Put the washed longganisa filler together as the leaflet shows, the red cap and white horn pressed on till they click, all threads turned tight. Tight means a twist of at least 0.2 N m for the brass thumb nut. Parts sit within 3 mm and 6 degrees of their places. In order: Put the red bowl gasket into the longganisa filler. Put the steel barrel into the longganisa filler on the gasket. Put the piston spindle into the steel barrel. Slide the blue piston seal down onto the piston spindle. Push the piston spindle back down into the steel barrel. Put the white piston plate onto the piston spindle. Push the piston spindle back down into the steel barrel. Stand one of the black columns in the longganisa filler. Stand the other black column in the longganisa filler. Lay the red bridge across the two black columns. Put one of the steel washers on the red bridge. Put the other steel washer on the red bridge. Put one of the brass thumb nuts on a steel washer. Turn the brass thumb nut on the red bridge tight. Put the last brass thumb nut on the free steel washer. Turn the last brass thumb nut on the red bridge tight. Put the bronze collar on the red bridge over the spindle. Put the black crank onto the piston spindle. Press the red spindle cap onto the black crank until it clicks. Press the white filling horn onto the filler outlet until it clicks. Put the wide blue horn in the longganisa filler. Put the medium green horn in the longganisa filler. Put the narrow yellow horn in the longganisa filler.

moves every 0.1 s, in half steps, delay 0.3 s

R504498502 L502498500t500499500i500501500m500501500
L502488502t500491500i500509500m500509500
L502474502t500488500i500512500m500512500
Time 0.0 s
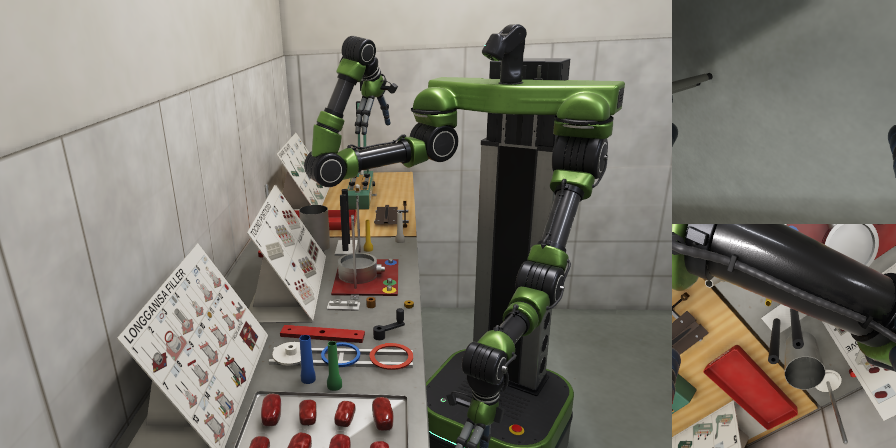C521 R526580669500600500439500421126t500425646i512574647m488574647e487604643 L563733485471588462553548570126t500575645i512426647m488426647e622666562

R502500500 L502458502t500489500i500511500m500511500
L502448500t500489500i500511500m500511500
L502444500t500489500i500511500m500511500
L502446500t500489500i500511500m500511500
L502456500t500489500i500511500m500511500
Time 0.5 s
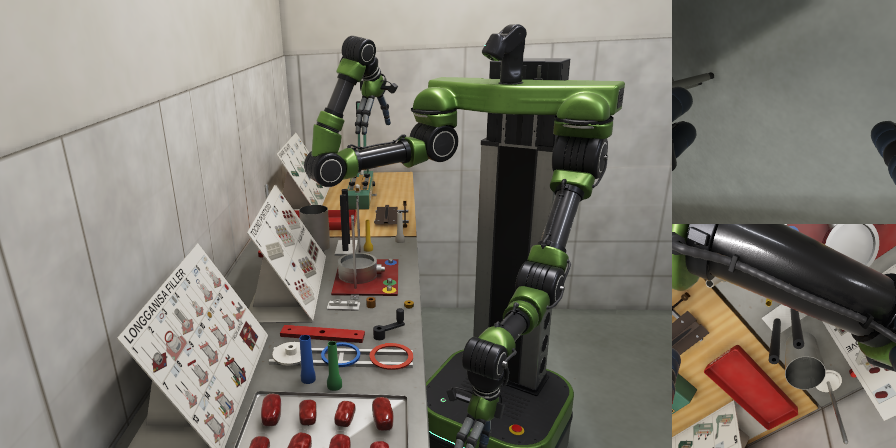C521 R526581669500600500439500421126t500425646i512574647m488574647e487605643 L563728485471588462553548570105t500562646i512440647m488440647e622667563

Lt500489500i500511500m500511500
Lt500489500i500511500m500511500
Lt500489500i500511500m500511500
Lt500489500i500512500m500512500
Lt500488500i500512500m500512500
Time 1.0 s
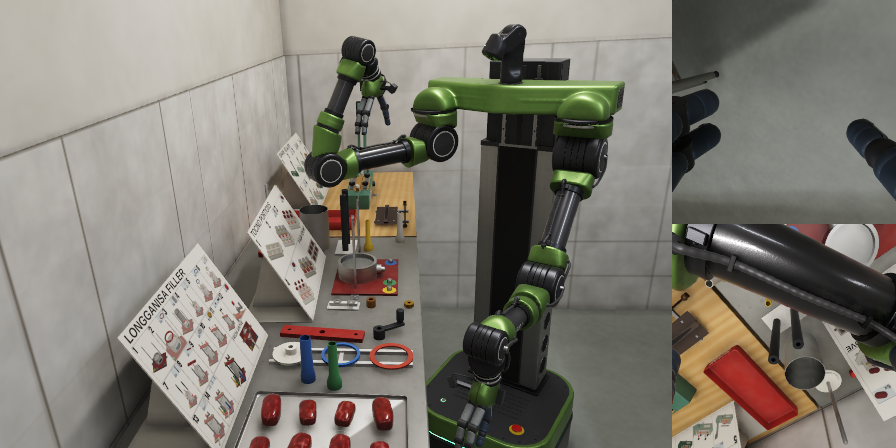C521 R526581669500600500439500421126t500425646i512574647m488574647e487605643 L563721485471588462554548570075t500547646i512455647m488455647e622667563

Lt500488500i500512500m500512500
R504498502 Lt500498500i500501500m500501500
Lt500491497i500508498m500508498
Lt500495500i500505500m500505500
Lt500490498i500507499m500507499
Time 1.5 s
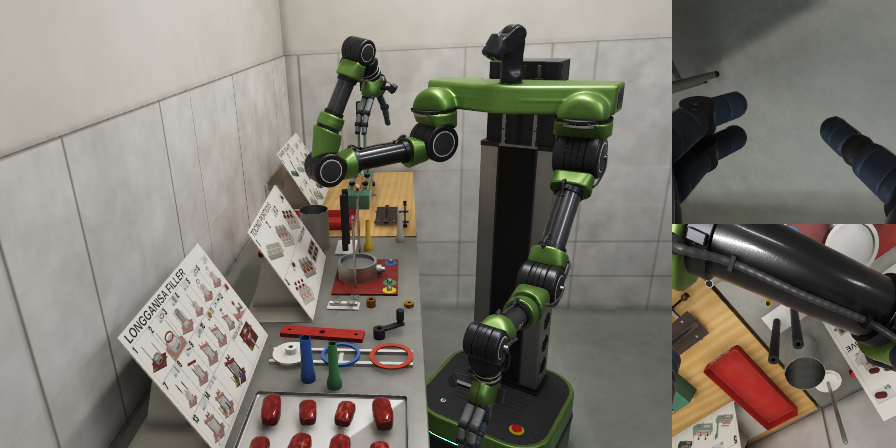C521 R526581669500600500439500421126t500425646i512574647m488574647e487605643 L563721485471588462553548570041t500530646i512471647m488471647e622667562

Lt500483495i500513497m500513497
Lt500497499i500503499m500503499
Lt500504502i500499501m500499501
hold
hold
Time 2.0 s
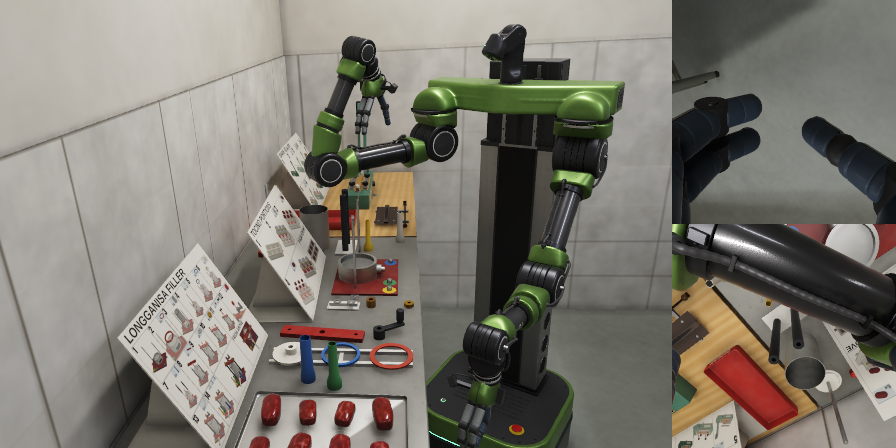C521 R526580669500600500439500421126t500425646i512574647m488574647e487604643 L563721485471588462553548570016t500515642i512482645m488482645e622667562

hold
Lt500501500
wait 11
L502496502
hold
hold
hold
hold
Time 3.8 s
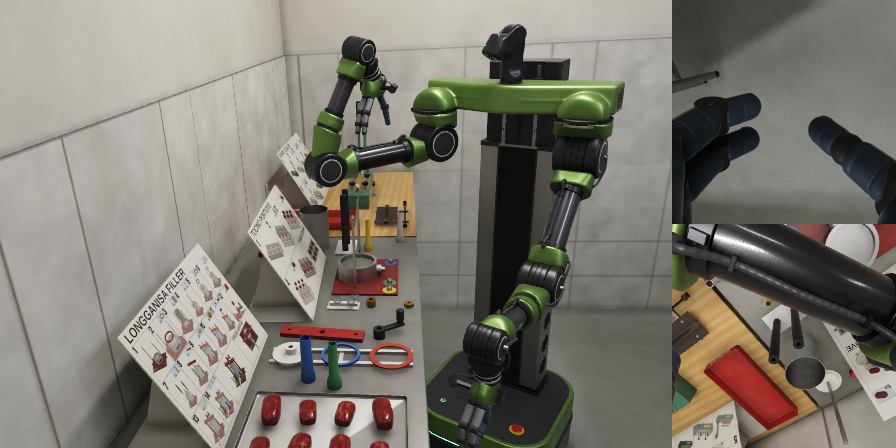C521 R526580669500600500439500421126t500425646i512574647m488574647e487604643 L563721485471588462553548570029t500524646i512478647m488478647e622667562

R502496500 L502496500
R502490500e502494496 L502490500e498488498
R502478500e502482496 L502478500e498478498
R504466502e502470496 L502466502e500464498
R504454502e502458496 L504454502e498452498
R504442502e502446496 L504442502e498444498
R502432502e502436496 L502432500e498440498
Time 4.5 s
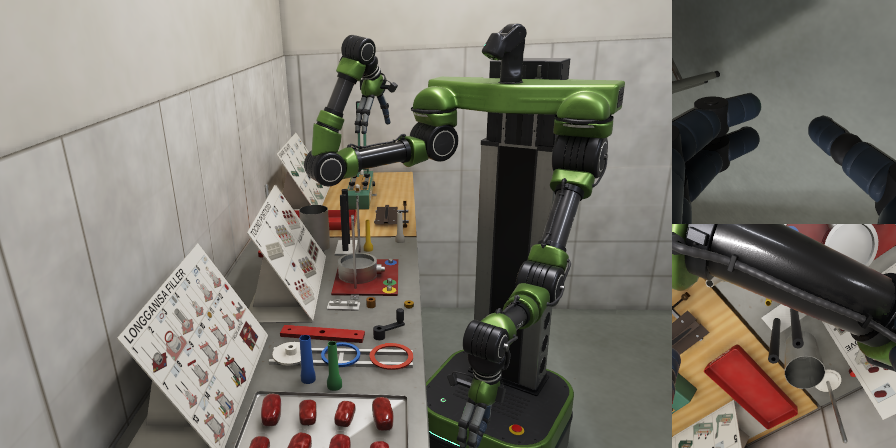C521 R526579669500600500439500421126t500425646i512574647m488574647e487603643 L563719485471588462554548570029t500524646i512478647m488478647e622666563

R502434502e502438496 L502434500e498440496
R502436500e502440496 L502434500e498440496
R504440500e502444496 L502438500e498440498
R504444500e502448496 L502442500e498440498
R504444502e502448496 L502442502e498440498
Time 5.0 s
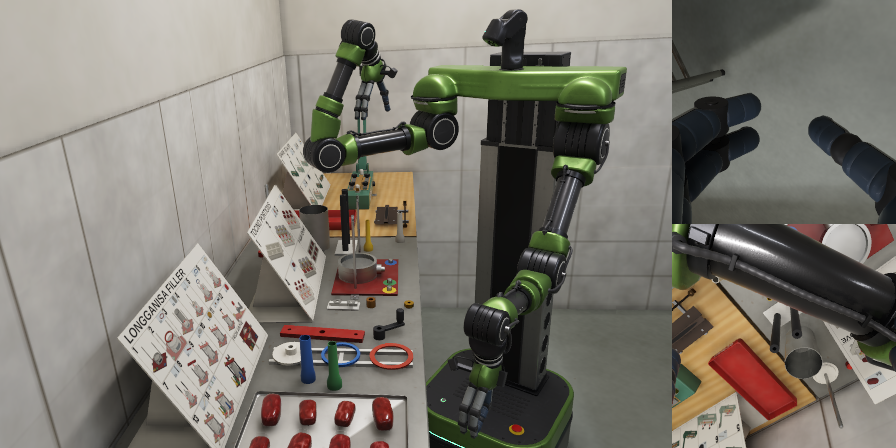C521 R526568669500600500439500421126t500425646i512574647m488574647e487592643 L563708485471588462553548570029t500524646i512478647m488478647e622656563

R504442502e502446496 L502442502e498440498
R502442502e502446496 L502442502e498440498
R502440502e502444496 L502440502e498440498
R502442500e502448496 L502442500e498440498
R504444500e502448496 L502444500e498440498
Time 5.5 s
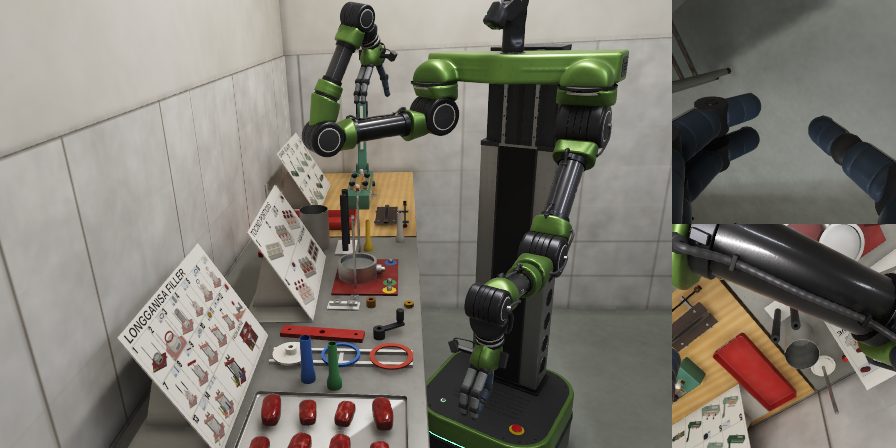C521 R526557669500600500439500421126t500425646i512574647m488574647e487581643 L563697485471588462553548570029t500524646i512478647m488478647e622645563

R504444500e502448496 L502444500e498440496
R504444502e502448496 L502444500e498440498
R504442502e502448496 L502442500e498440498
R504442502e502446496 L502442502e498440498
R504442502e502446496 L502442502e498440498
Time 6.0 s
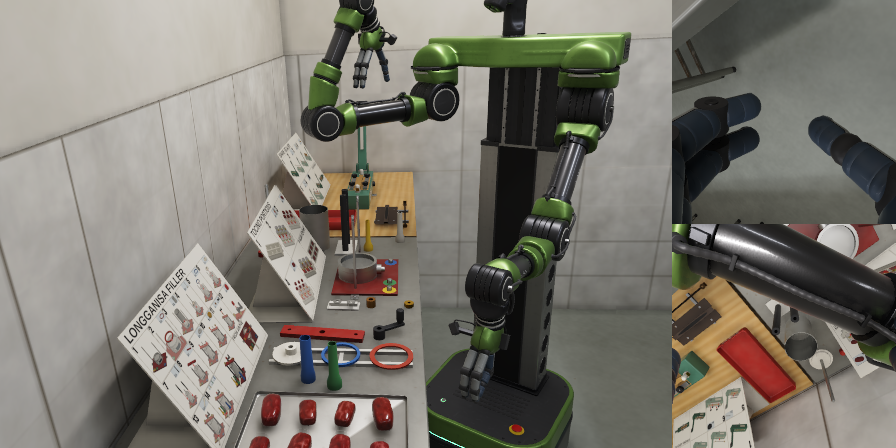C521 R526545669500600500439500421126t500425646i512574647m488574647e487567643 L563685485471588462553548570029t500524646i512478647m488478647e622632563

R502444502e502448496 L502442502e498440498
R502444500e502448496 L502442502e498440498
R502444500e502448496 L502442500e498440496
R504442500e502448494 L502442500e498440496
R504442502e502448496 L502442500e498440496
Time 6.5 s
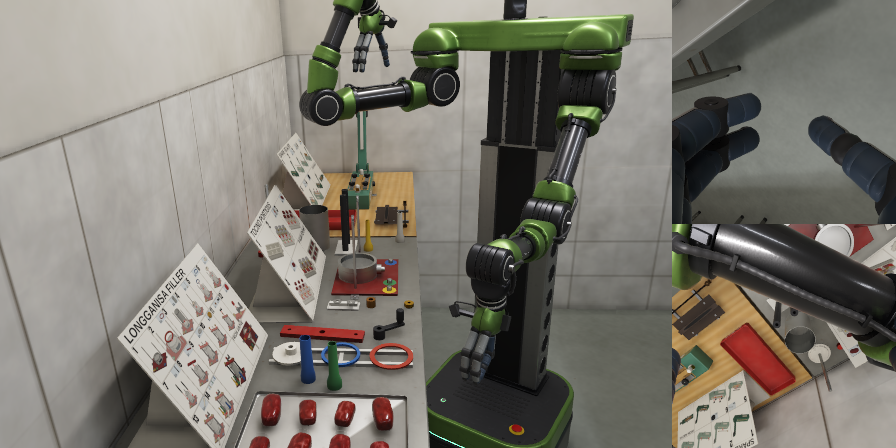C521 R526534669500600500439500421126t500425646i512574647m488574647e487556643 L563674485471588462553548570029t500524646i512478647m488478647e623620563

R504444502e502448496 L502444500e498440498
R504450502e502456496 L502450502e498440498
R504460502e504466496 L502460502e498446498
R504472502 L504472502e498460498
hold
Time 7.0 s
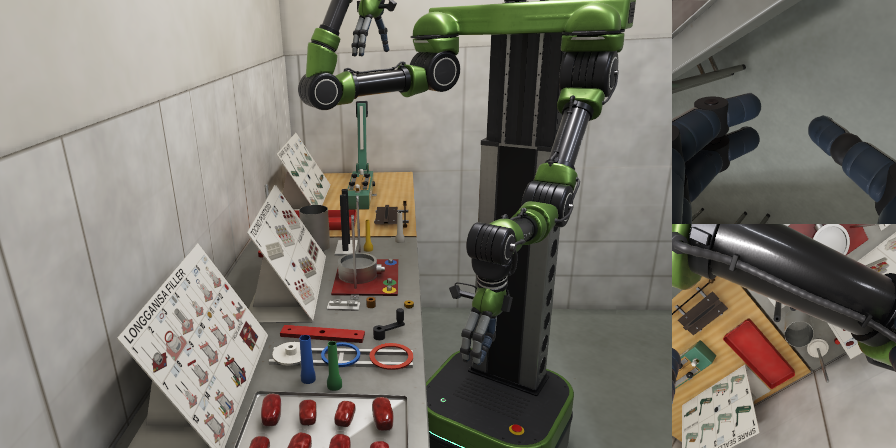C521 R526524669500600500439500421126t500425646i512574647m488574647e487548643 L563664485471588462553548570029t500524646i512478647m488478647e622612563

hold
hold
hold
B500501499
B503506493
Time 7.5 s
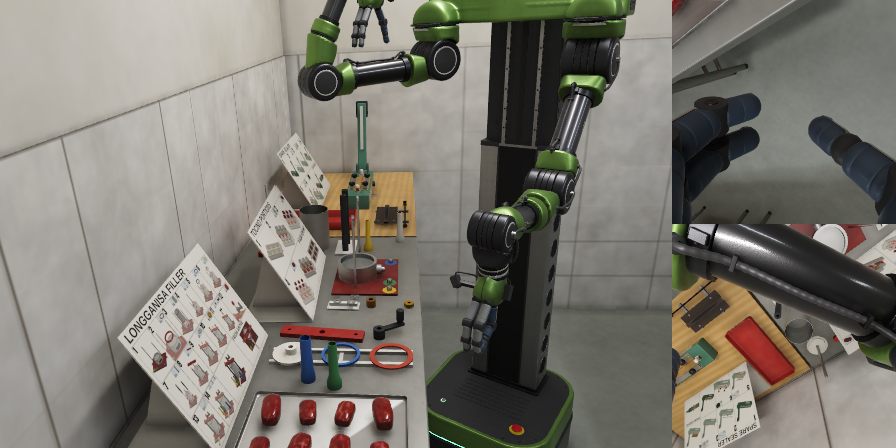C521 R526519669500600500439500421126t500425646i512574647m488574647e487543643 L563659485471588462554548570029t500524646i512478647m488478647e623605563

R504498500 B506515483
B511526471
B515535461
B520543451
B523550443
L500498500 B526556436
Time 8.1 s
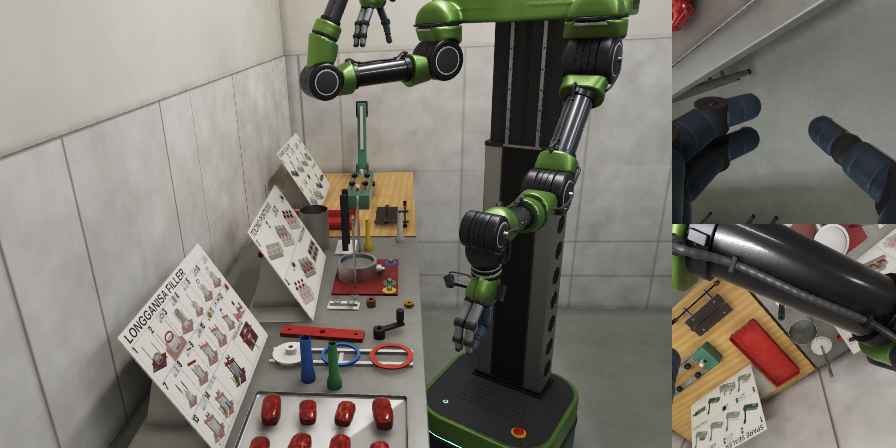C521 R528519670500600500436500423126t500425646i512574647m488574647e490542644 L558658484470588463557548567029t500524646i512478647m488478647e621605558

B528559431
B530562427
B530563426
B530563426
B529562429
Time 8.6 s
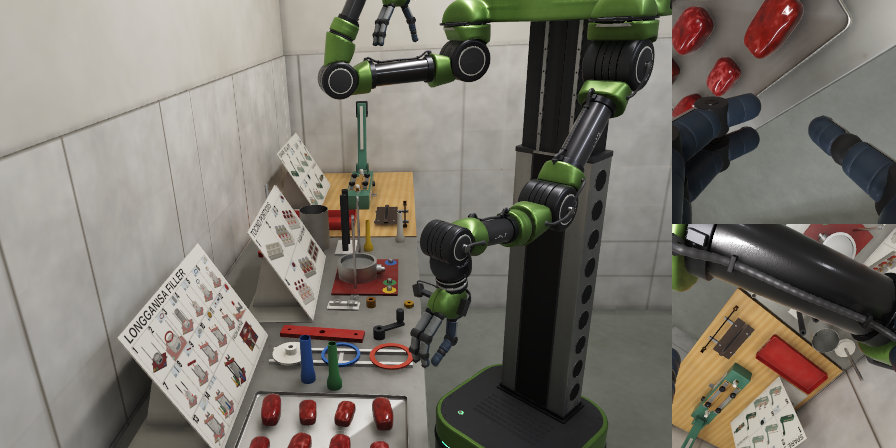C521 R545518663500600500421500439126t500425646i512574647m488574647e501543647 L534658476462588471569548554029t500524646i512478647m488478647e611605535

B528559432
B525554438
B522547445
B518540454
B514532463
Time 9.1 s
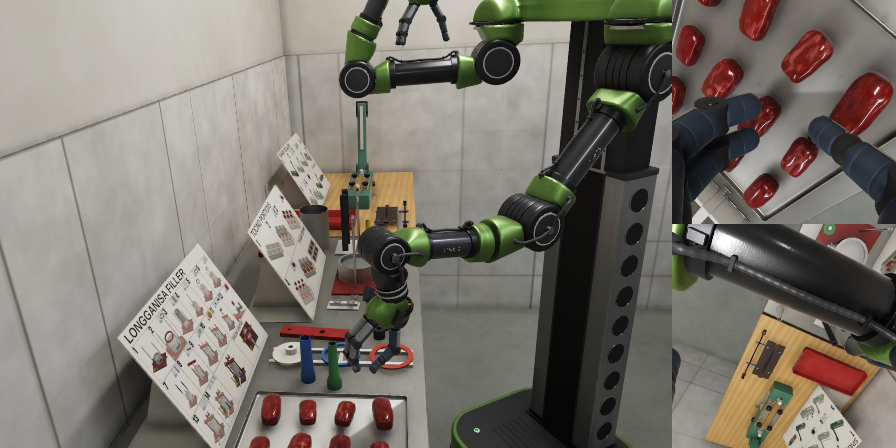C521 R562518651500600500408500461126t500425646i512574647m488574647e516542648 L503658474456588481581548534029t500524646i512478647m488478647e593605512

B510523474
B506513485
hold
hold
hold
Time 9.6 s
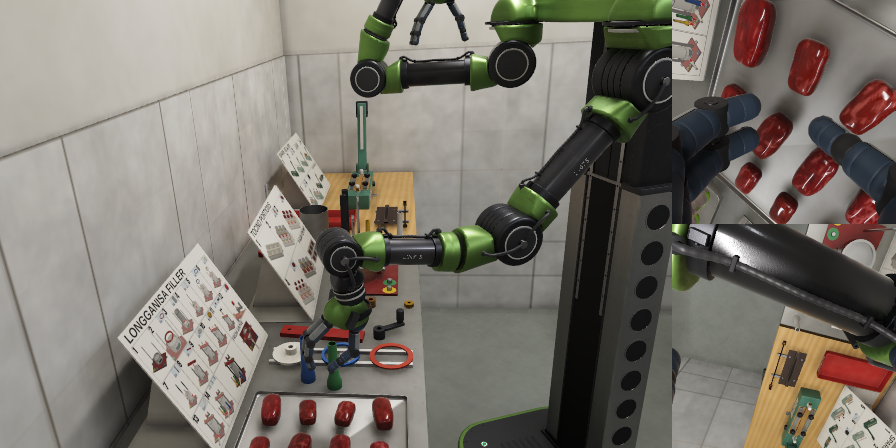C521 R570518642500600500403500476126t500425646i512574647m488574647e524542647 L484659476454588489585548521029t500524646i512478647m488478647e580605500

hold
hold
R502498494
hold
hold
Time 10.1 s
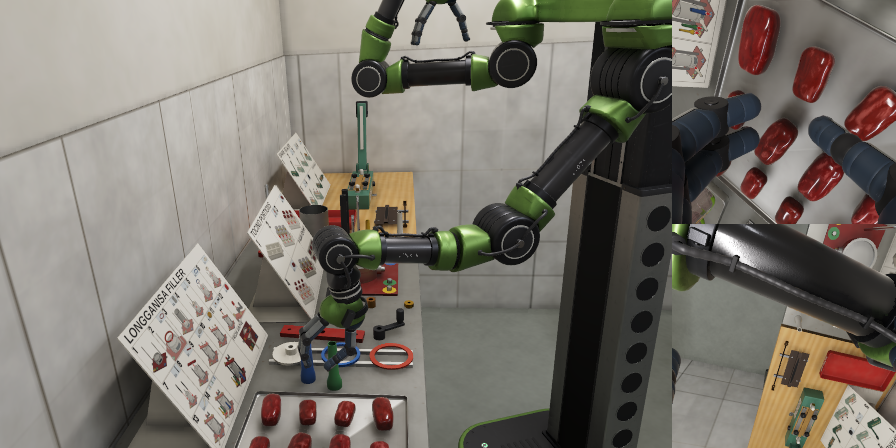C521 R571518644500600500403500477126t500425646i512574647m488574647e525542647 L483658478454588489585548520029t500524646i512478647m488478647e579605500

hold
hold
hold
hold
hold
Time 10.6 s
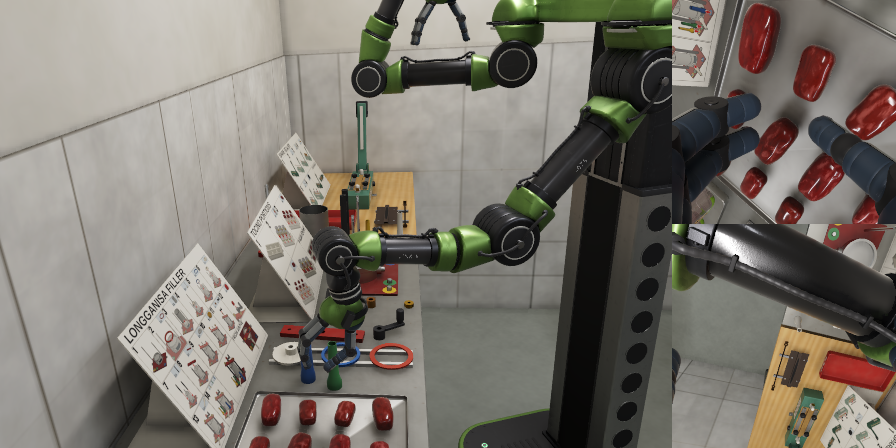C521 R571518643500600500403500477126t500425646i512574647m488574647e525542647 L483658477454588489585548520029t500524646i512478647m488478647e579605500

R516490502506506480500t500507500i500495500m500495500
R530480506513510460500t500510500
R540466513523512438500t500504500
R540452517529512428500t500504500i500496500m500496500
R532438520535510423500i500496500m500496500
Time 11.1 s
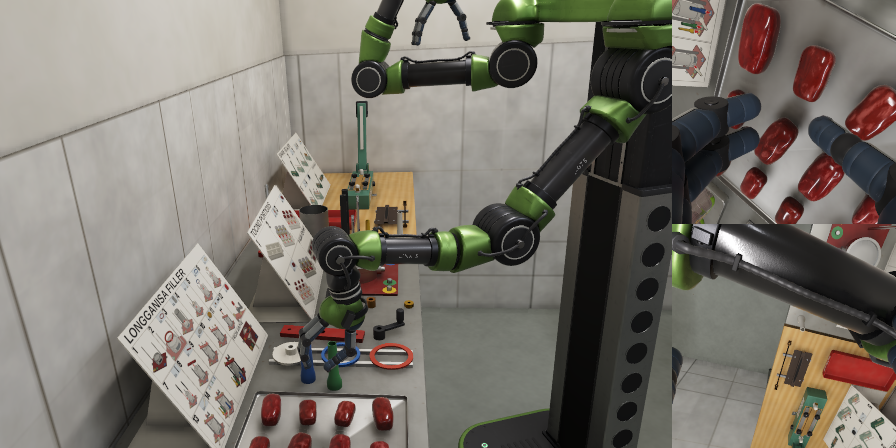C521 R572518643505600501403505478125t500429646i512571647m488571647e525543647 L483658477454588489585548520029t500524646i512478647m488478647e579605500

R524426522539506423500t500501500i500501500m500501500
R510416524543500423500t500507501i500495501m500495501
R496408524545494425500t500501500i500498500m500498500
R478402524547488427500t500506501i500494501m500494501
R460400521549482427500t500498499i500500499m500500499
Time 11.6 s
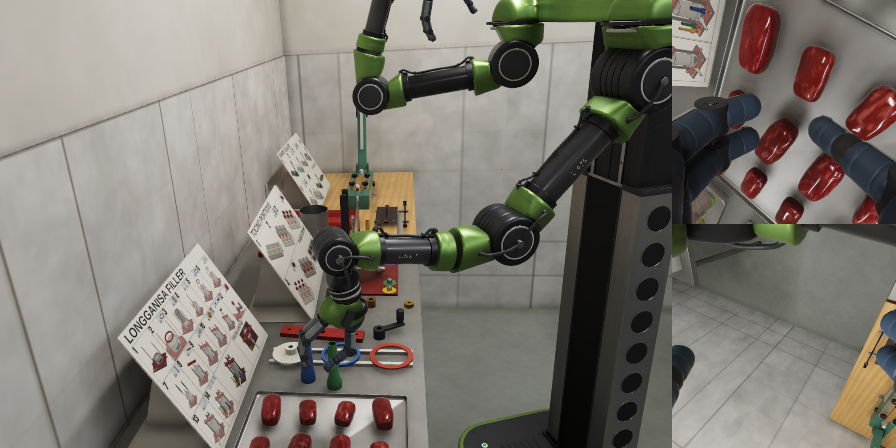C521 R579507647551584519416553491115t500434646i512567647m488567647e524553638 L483658477454588489586548520029t500524646i512478647m488478647e579605500

R440400517549478429500t500505500i500498500m500498500
R424400513549474431500t500497499i500502499m500502499
R406404507549470433500t500497499
R392408500549466435500
R374418492547462435500
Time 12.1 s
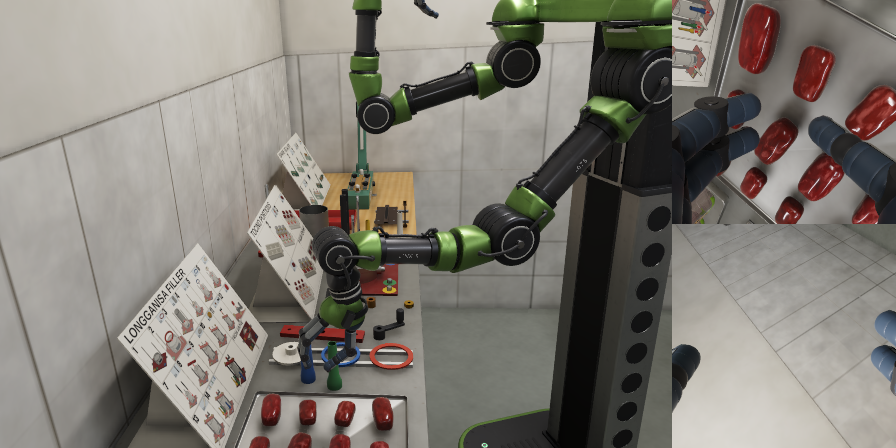C521 R573487652579540546451587509106t500439646i512562647m488562647e526564629 L483658477454588489585548520029t500524646i512478647m488478647e579605500

R362426484545458437500
R350440474543456439500
R346452466541454441500
R343466458537454443500
R343478452533454444500
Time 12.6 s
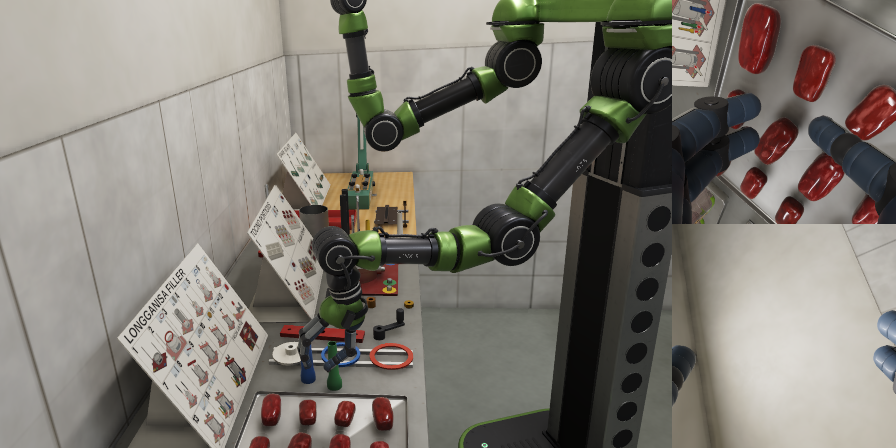C521 R546467652568482571490594533112t500435645i512564647m488564647e530576619 L483658477454588489585548520029t500524646i512478647m488478647e579605500

R345492446531454446500
R347504440529454448500
R349516436525456450500
R351526430523456452500
R357538426521456452500
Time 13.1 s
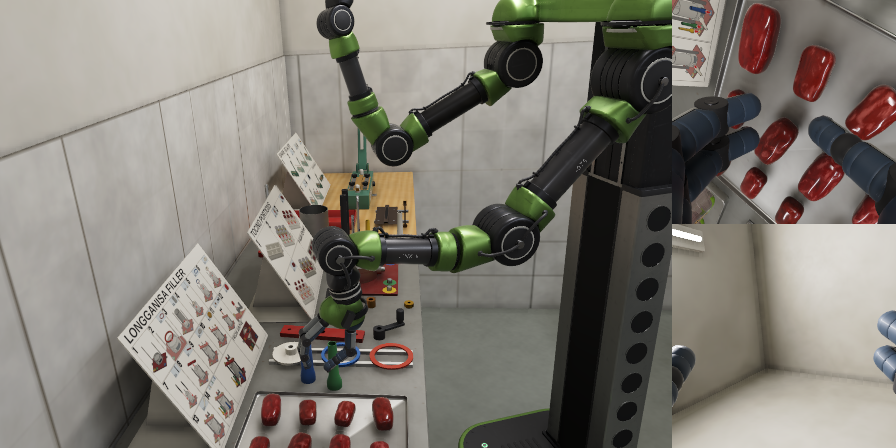C521 R517462644535448578508585552112t500435645i512564647m488564647e534583614 L483658477454588489585548520029t500524646i512478647m488478647e579605500

R361546420519456452500
R369556418517456454500
R375564414517458454500
R381574412515458454500
R387582408513460454500
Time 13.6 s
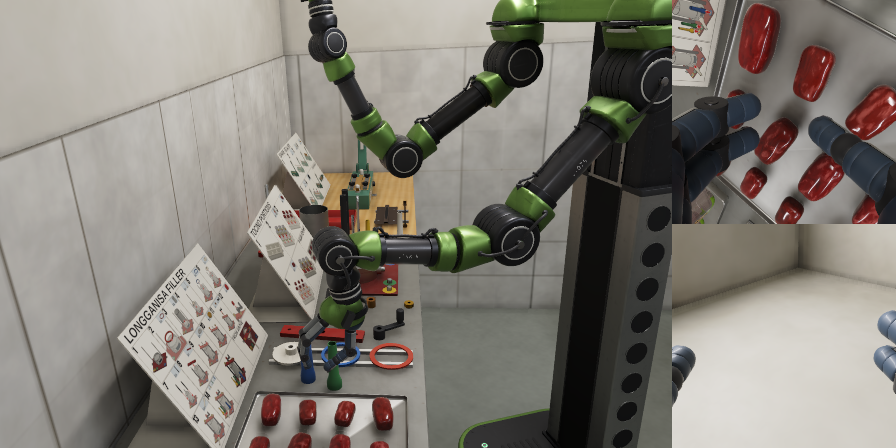C521 R484469627487432572516570569112t500435645i512564647m488564647e541591608 L483658477454588489586548520029t500524646i512478647m488478647e579605500

R395590406511460454500
R401596405511462456500
R409602403511462456500
R417606403511462456500
R427612403509464454500
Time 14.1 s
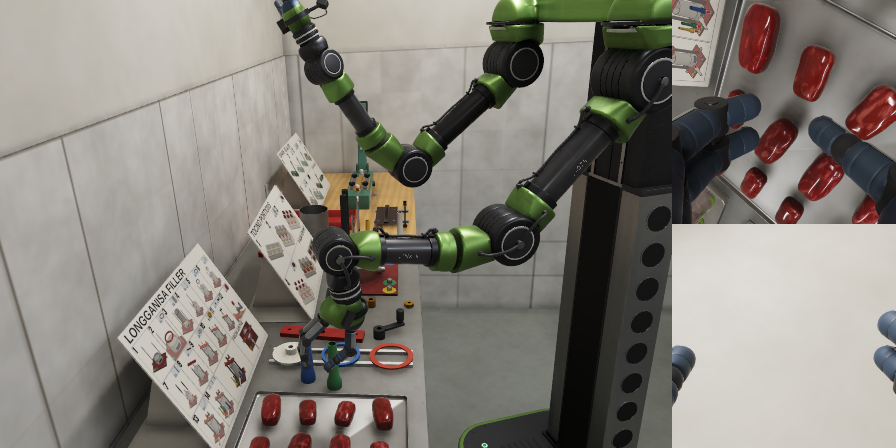C521 R460486609449436557515559579112t500435645i512564647m488564647e546597604 L483658477454588489585548520029t500524646i512478647m488478647e579605500

R435618403507464454500
R445622403507466454500
R453626403507468454500
R461632403507468454500
R467634405507470454500
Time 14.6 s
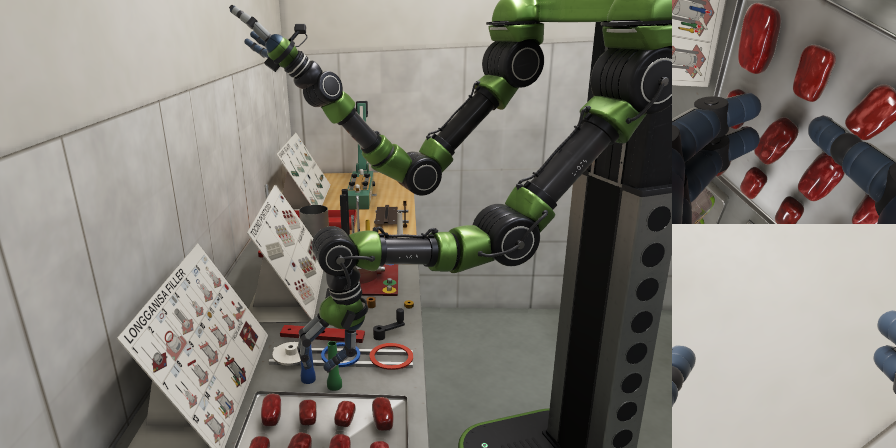C521 R445506591423451540512551585112t500435645i512564647m488564647e550601603 L483658477454588489585548520029t500524646i512478647m488478647e579605500

R475638406505470454500
R483640408505470454500
R493642410505472454500
R501644414505472454500
R511644418507474454500
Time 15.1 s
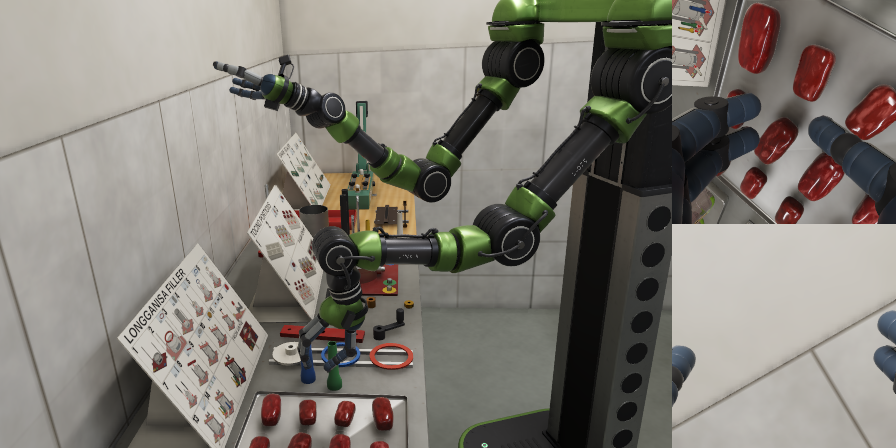C521 R436536570404479518507543590112t500435645i512564647m488564647e557606600 L483658477454588489585548520029t500524646i512478647m488478647e579605500

R517648420507474452500
R527648422507476452500
R533648426507478452500
R541646431507478452500
R549646433507478452500
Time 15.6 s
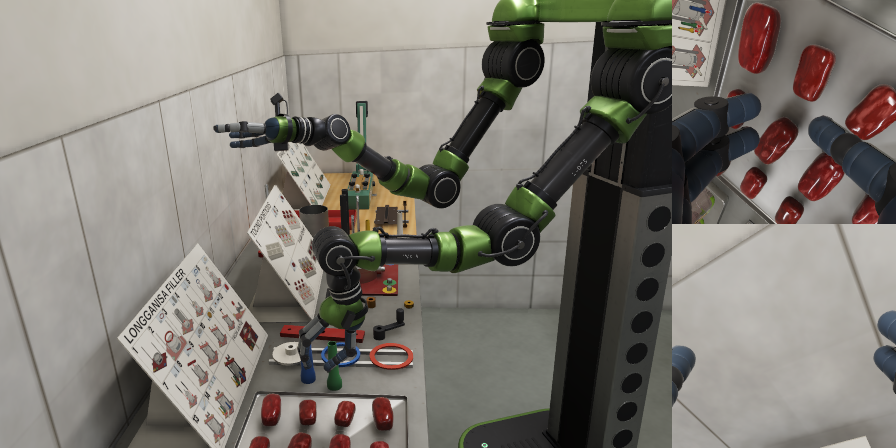C521 R437563554400507502504538592112t500435645i512564647m488564647e562609599 L483658477454588489585548520029t500524646i512478647m488478647e579605500

R557646439507480452500
R563646441509480452500
R571646447509482452500
R577642451511482452500
R587640457511484450500
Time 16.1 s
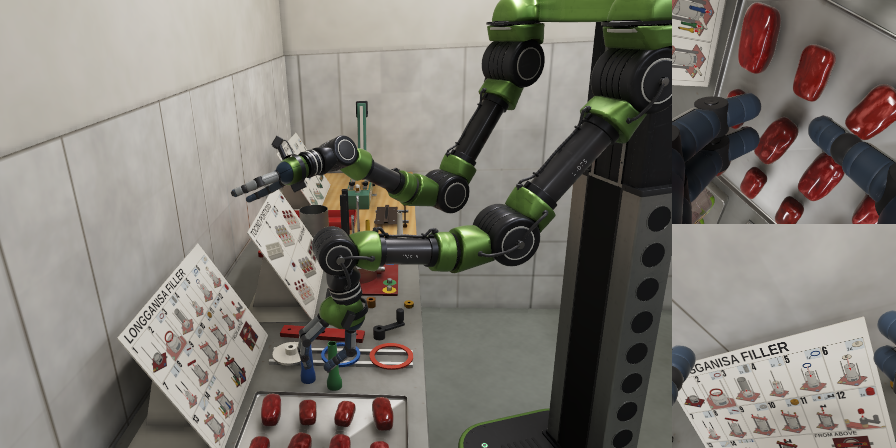C521 R446593540408538489502533594112t500435645i512564647m488564647e567613598 L483658477454588489585548520029t500524646i512478647m488478647e579605500

R593636461511484450500
R599634467513486450500
R604632472513486450500
R608628478515486450500
R616624482515486450500
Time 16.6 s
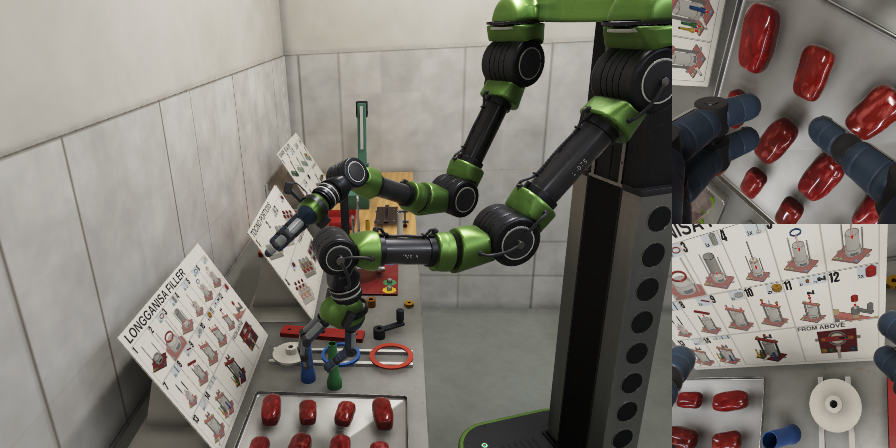C521 R462622530427567483501525597112t500435645i512564647m488564647e573616598 L483658477454588489585548520029t500524646i512478647m488478647e579605500

R622616480515486450500
R628606478515488450500
R636598474515488450500
R640588472517490450500
R640580476517490452500
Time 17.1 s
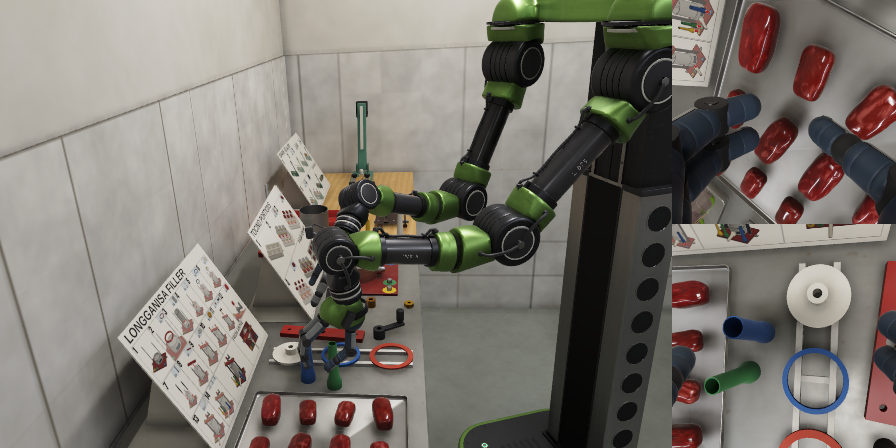C521 R487650525458590486498515599112t500435645i512564647m488564647e581620598 L483658477454588489585548520029t500524646i512478647m488478647e579605500

R632568482517492454500
R614556492515494460500
R596546495514496468500
R570542499510496476500
R548540501508498484500
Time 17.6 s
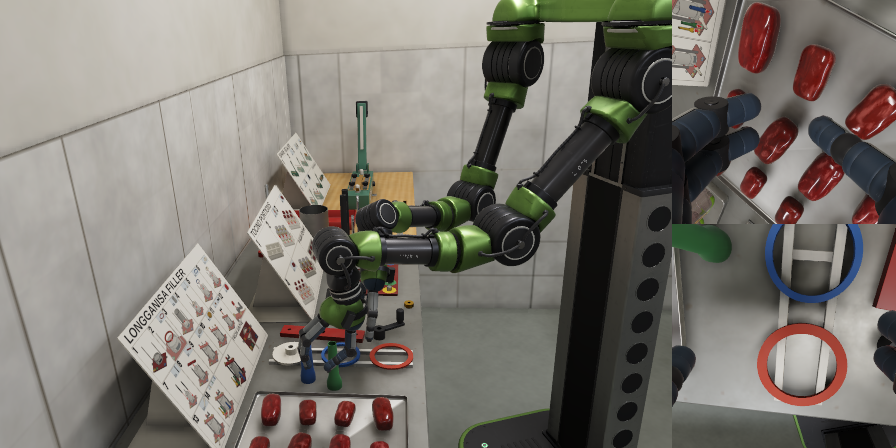C521 R512665521486599494495505600112t500435645i512564647m488564647e585621597 L483658477454588489585548520029t500524646i512478647m488478647e579605500

R526530502
R514518502
hold
hold
hold
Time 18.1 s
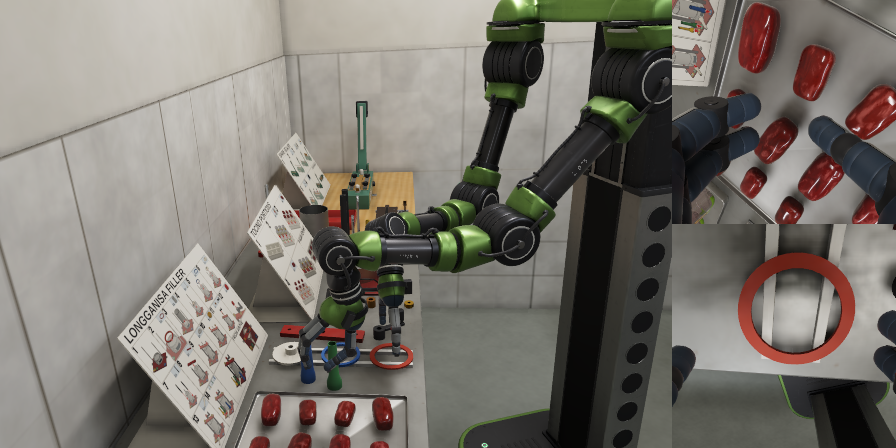C521 R524673521500600500494500600112t500435645i512564647m488564647e587622596 L483658477454588489585548520029t500524646i512478647m488478647e579605500

hold
hold
hold
R502496502
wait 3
R500518508
R498538514
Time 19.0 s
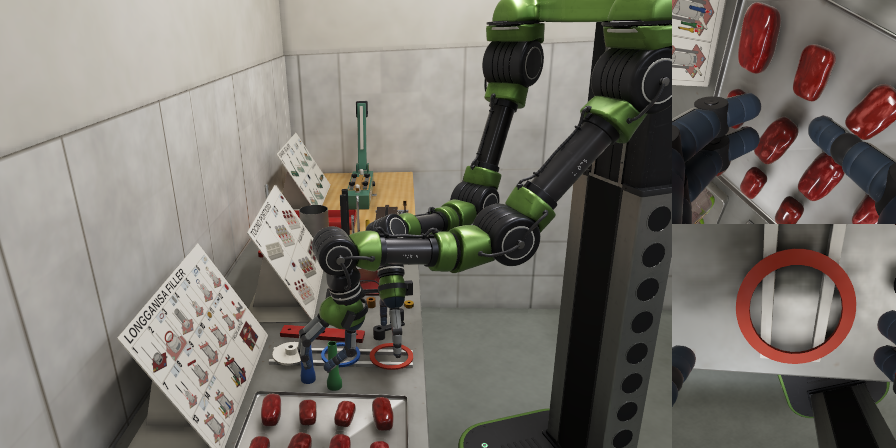C521 R524673521500600500494500600112t500435645i512564647m488564647e587622597 L483658477454588489585548520029t500524646i512478647m488478647e579605500

R496560518
R496568516498502500500
R498564512
R500552506
R500532504
hold
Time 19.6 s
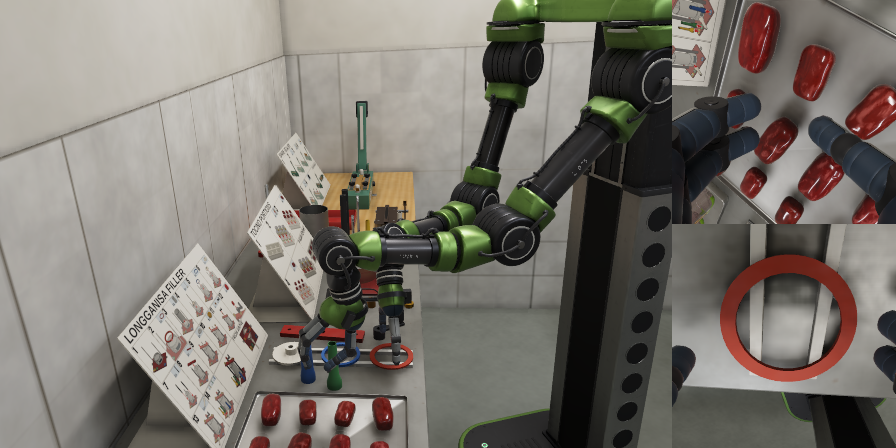C521 R523681523500600500494500600112t500435645i512564647m488564647e588622598 L483658477454588489585548520029t500524646i512478647m488478647e579605500

hold
Rt500505500i500496500m500496500
R502500502t500511500i500489500m500489500
Rt500504501i500497501m500497501
Rt500502500i500498500m500498500
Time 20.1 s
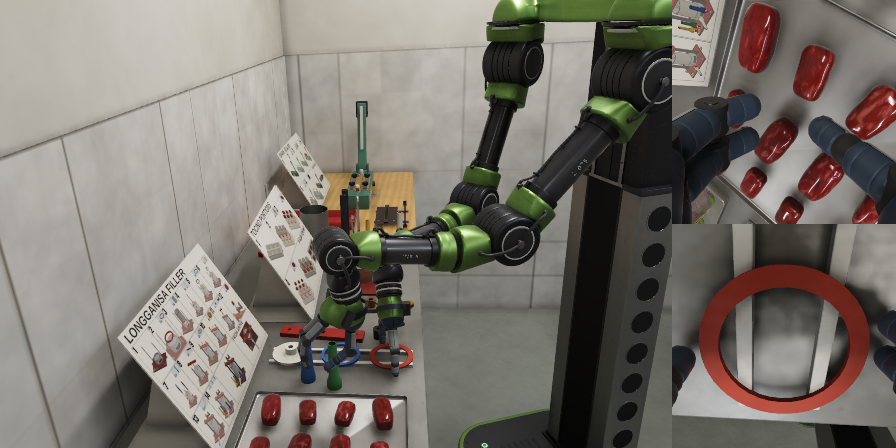C521 R523688524500600500495500600112t500435645i512564647m488564647e587622598 L483658477454588489585548520029t500524646i512478647m488478647e579605500

Rt500501500i500500499
Rt500505500i500496500m500496500
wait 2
Rt500503500i500498500m500497500
Rt500503500i500498500m500497500
Ri500498500m500497500
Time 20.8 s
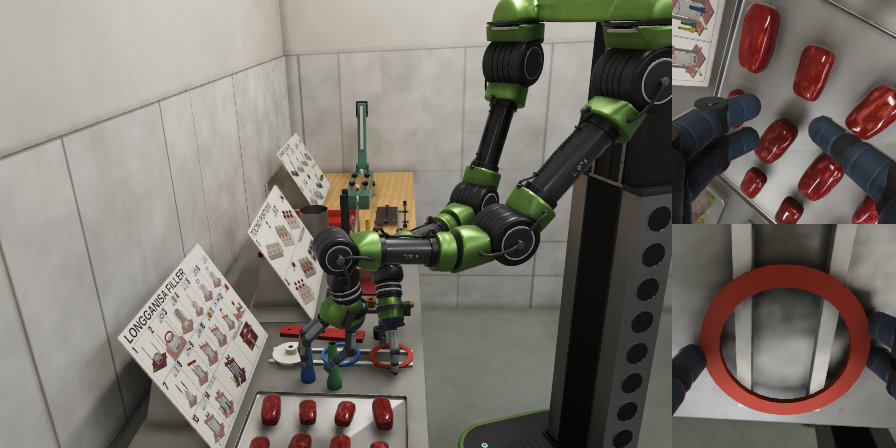C521 R523688524500600500495500600094t500445646i512555647m488557647e587622598 L483658477454588489585548520029t500524646i512478647m488478647e579605500

Rt500503500i500498500m500497500
R502496500t500503500i500497500m500496500
R502490500
R502480500t500503500i500497500m500496500
R502470502
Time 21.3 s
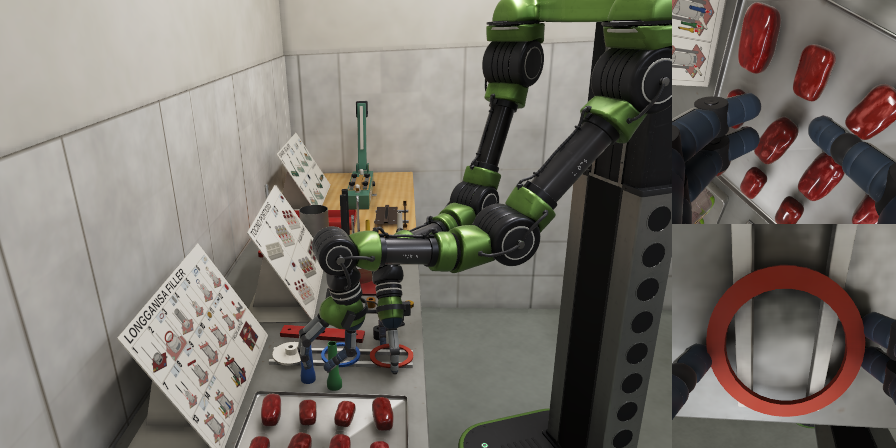C521 R523688524500600500495500600089t500447645i512553647m488554647e587622598 L483658477454588489585548520029t500524646i512478647m488478647e579605500

R502466502m500498500
R502472502m500498500
hold
hold
hold
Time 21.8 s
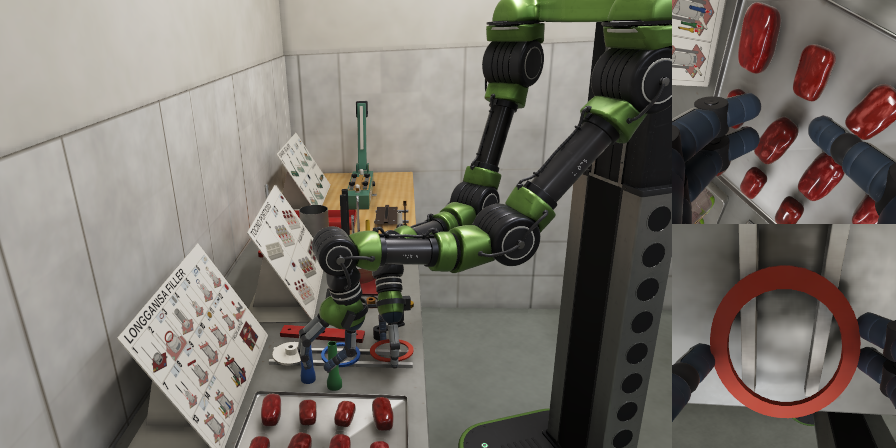C521 R523684524500600500495500600085t500449645i512551647m488552647e588622598 L483658477454588489585548520029t500524646i512478647m488478647e579605500

hold
R500478512500502500500
R502456528500506500500
R505432562500512500500
R515418594500518500500
R522416624500522500500
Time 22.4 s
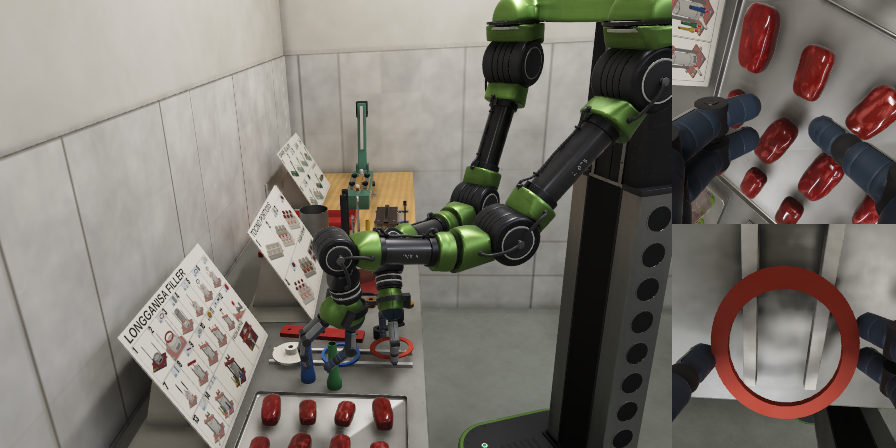C521 R523682524500600500495500600084t500449645i512551647m488551647e588622598 L483658477454588489585548520029t500524646i512478647m488478647e579605500

R528420642502522500500
R530430652502524498500
R530438658502524498500
R528450662502526498500
R528458664502526500500
